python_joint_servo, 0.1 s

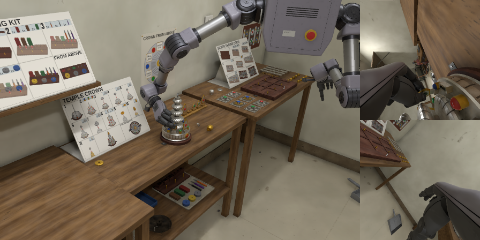R joints -34 8 138 149 63 -155, 308 -283 188, 12 -38 -92, 92 -30 25, 96, tips 15 -12 123, 26 105 124, 5 106 125, -16 106 122, -40 102 103. L joints -48 54 71 93 -98 120, -111 501 102, -5 -85 -52, 100 -5 0, 0, tips 14 -39 125, 21 -53 126, 5 -55 125, -12 -43 56, -28 -40 51. Torso joints 660. Base. Camera -1585 289 888, 89 11 -45, 15 -99 5
right.servo_j([-0.600, 0.138, 2.402, 2.598, 1.101, -2.705])
right.gripper.move(0.096)
right.move_thumb(0.015, -0.012, 0.123)
right.move_index(0.026, 0.105, 0.124)
right.move_middle(0.005, 0.106, 0.125)
right.move_ring(-0.016, 0.106, 0.122)
right.move_little(-0.040, 0.102, 0.103)
left.servo_j([-0.841, 0.949, 1.240, 1.618, -1.712, 2.090])
left.gripper.move(0.000)
left.move_thumb(0.014, -0.039, 0.125)
left.move_index(0.021, -0.053, 0.126)
left.move_middle(0.005, -0.055, 0.125)
left.move_ring(-0.012, -0.043, 0.056)
left.move_little(-0.028, -0.040, 0.051)
torso.move(0.660)
base.move(0.000, 0.000, 0.000)

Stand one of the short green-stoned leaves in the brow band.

left.servo_j([-0.815, 0.929, 1.216, 1.589, -1.725, 2.082])
left.move_thumb(0.016, -0.052, 0.120)
left.move_index(0.020, -0.045, 0.123)
left.move_middle(0.005, -0.051, 0.123)
left.move_little(-0.027, -0.039, 0.051)
